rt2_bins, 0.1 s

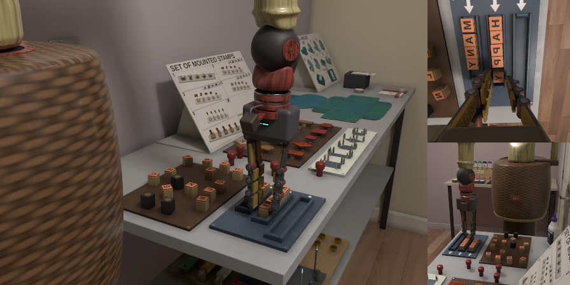R 471 -180 47, -1 1 -100, 5 -100 -1, 27. Camera -181 -488 395, 79 52 -32, 55 -84 1

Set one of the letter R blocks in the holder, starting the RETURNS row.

0 135 136 133 128 129 112 204
